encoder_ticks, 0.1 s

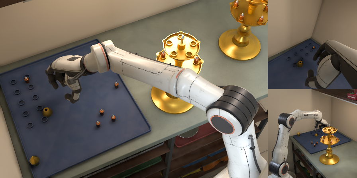R joints -17 16 91 8 38 -9, 699 278 105, -2 32 -95, 99 17 3, 25, tips 23 35 155, 24 99 156, 9 62 106, -14 57 94, -30 55 85. Torso joints 283. Base. Camera -40 506 1182, 46 -34 -82, -60 -80 -1
1858,2228,3081,2144,2486,1949,25,23,35,155,24,99,156,9,62,106,-14,57,94,-30,55,85,283,0,0,2048

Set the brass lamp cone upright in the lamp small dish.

1880,2280,3025,2253,2548,1743,26,24,34,154,23,99,156,9,62,106,-14,57,94,-30,55,85,283,0,0,2048
